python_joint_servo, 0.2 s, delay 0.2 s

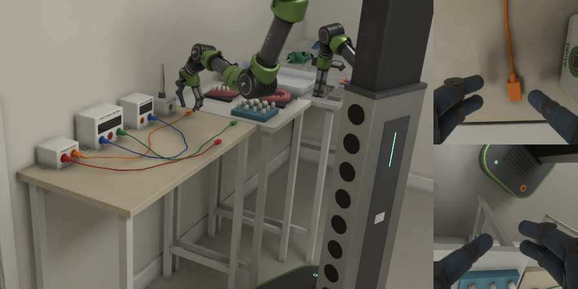R joints 3 -18 136 -11 -98 -139, 335 -212 123, -15 29 -94, -69 65 31, 27, tips 0 -22 146, 12 22 147, -12 21 147. L joints -5 17 82 -12 -61 -154, 641 179 42, 2 -7 -100, 96 28 0, 46, tips 0 32 146, 12 -31 147, -12 -31 147. Torso joints 706. Base. Camera -1089 1409 769, 72 -57 -39, -60 -79 5
right.servo_j([0.045, -0.321, 2.378, -0.184, -1.706, -2.431])
right.gripper.move(0.027)
right.move_thumb(0.000, -0.022, 0.146)
right.move_index(0.012, 0.022, 0.147)
right.move_middle(-0.012, 0.021, 0.147)
left.servo_j([-0.096, 0.298, 1.427, -0.217, -1.058, -2.696])
left.gripper.move(0.046)
left.move_thumb(0.000, 0.032, 0.146)
left.move_index(0.012, -0.031, 0.147)
left.move_middle(-0.012, -0.031, 0.147)
torso.move(0.706)
base.move(0.000, 0.000, 0.000)

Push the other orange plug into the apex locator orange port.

right.move_thumb(0.000, -0.023, 0.146)
right.move_index(0.012, 0.022, 0.146)
right.move_middle(-0.012, 0.022, 0.147)
left.servo_j([-0.134, 0.305, 1.348, -0.396, -1.061, -2.385])
